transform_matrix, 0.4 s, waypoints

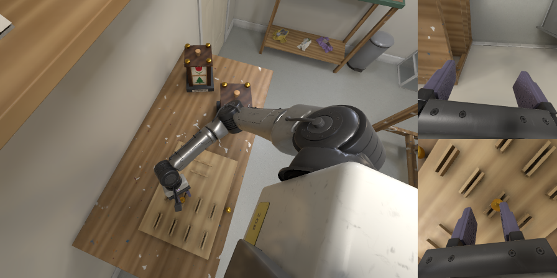R 303 -29 96, -40 25 -88, 52 85 0, 40. L 279 518 287, 0 0 -100, 0 100 0, 94. Base. Head -62 68. Camera 186 -50 857, 17 -33 -93, -89 -46 0
right matrix: -0.750 0.524 -0.403 0.303 0.462 0.852 0.247 -0.029 0.473 -0.001 -0.881 0.096; gripper: 0.040
left matrix: -1.000 0.000 0.000 0.279 0.000 1.000 0.000 0.518 0.000 0.000 -1.000 0.287; gripper: 0.094
base: 0.000 0.000 0.000
head: -1.088 1.195

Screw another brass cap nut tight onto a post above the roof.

right matrix: -0.447 0.832 -0.330 0.304 0.668 0.556 0.495 -0.035 0.595 0.001 -0.804 0.090
